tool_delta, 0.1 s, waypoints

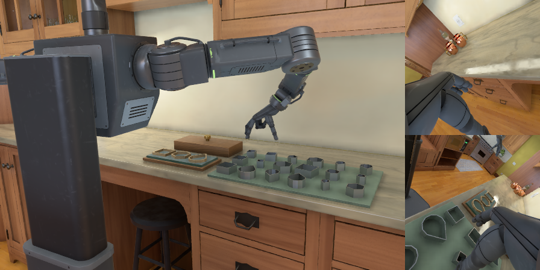R 198 266 1126, 0 100 0, -92 0 38, 81, tips 13 -11 103, 20 89 104, 5 90 105, -8 34 56, -18 32 51. L -645 203 1320, 0 100 0, 29 0 -96, 81, tips 13 10 103, 18 -89 104, 3 -90 105, -11 -90 102, -24 -88 86. Base. Camera 403, -1 22 98, 100 3 0

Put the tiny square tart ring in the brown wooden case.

R502500499499500501500t500500500i500500500r500500500l501500500 L499501499500500500500 B537499523
